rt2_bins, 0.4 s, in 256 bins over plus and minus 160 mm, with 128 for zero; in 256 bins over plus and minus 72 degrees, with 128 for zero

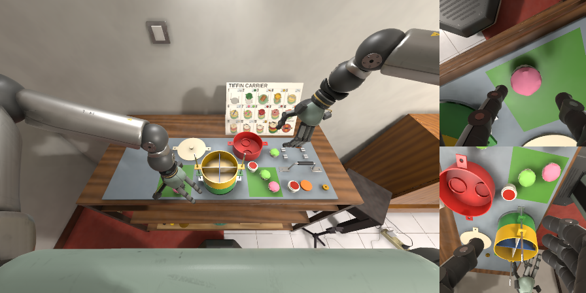R 505 -245 282, -3 38 -92, -97 -24 -7, 69, tips 0 -44 145, 23 42 147, 0 42 146, -23 43 147. L 388 173 88, 6 0 -100, 50 86 3, 57, tips 0 61 145, 23 -92 137, 0 -14 156, -23 -92 137. Base. Head 0 52. Camera 130 -1 694, 61 0 -79, 0 -100 0

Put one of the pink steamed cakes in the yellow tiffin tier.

0 128 128 128 128 128 128 115 128 128 128 128 128 128 128 128 128 128 128 128 129 131 98 128 127 128 134 128 129 128 128 128 128 128 128 128 128 128 128 128 128 128 128 128
